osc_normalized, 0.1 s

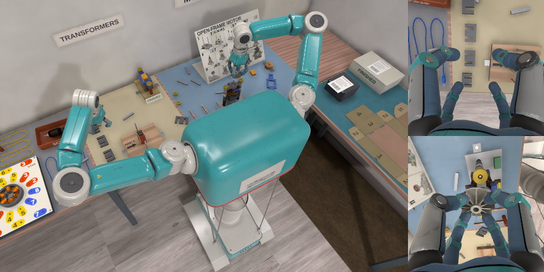R 380 -198 203, 1 0 -100, -63 78 -1, 29, tips 0 -21 124, 22 0 122, 0 22 123, -19 0 127. L 373 461 230, 32 3 -95, 73 -64 22, 60, tips 0 37 123, 37 0 123, 0 -37 123, -37 0 123. Base. Camera -385 391 1128, 47 -26 -84, -47 -88 1

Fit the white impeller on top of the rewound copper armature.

[-0.014, 0.019, -0.033, 0.000, 0.000, 0.000, 0.77, 0.000, 0.000, 0.000, 0.000, 0.000, 0.000, 0.000, 0.000, 0.000, 0.000, 0.000, 0.000, 0.000, 0.000, 0.000, 0.000, 0.000, 0.000, 0.04, 0.000, 0.000, 0.000, 0.000, 0.000, 0.000, 0.000, 0.000, 0.000, 0.000, 0.000, 0.000, 0.000, 0.000, 0.000]
